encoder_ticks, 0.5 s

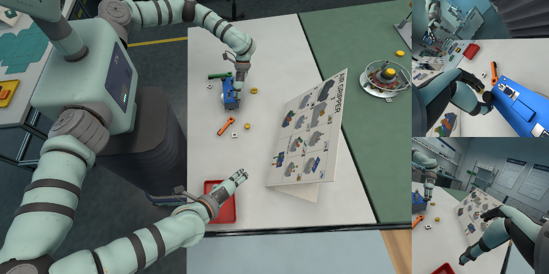R joints 108 105 -141 123 -137 -17 -108, 387 -307 1086, 14 50 -85, 88 32 34, 81, tips 13 -10 103, 18 89 104, 3 90 105. L joints 60 45 -66 83 127 -73 -44, 460 105 968, 1 0 -100, 21 98 1, 34, tips 13 -16 104, 18 -62 105, 4 -64 105. Torso joints 360. Base. Camera 386 -480 1714, -9 46 -88, 99 -3 -12
3280,3246,441,3443,492,1854,823,81,13,-10,103,18,89,104,3,90,105,2735,2565,1301,2997,3488,1221,1543,34,13,-16,104,18,-62,105,4,-64,105,360,0,0,2048

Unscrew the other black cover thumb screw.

3283,3247,439,3443,488,1855,827,81,13,-10,103,18,89,104,3,90,105,2783,2614,1305,2983,3723,890,1347,36,13,-15,104,18,-64,106,4,-63,105,359,0,0,2048
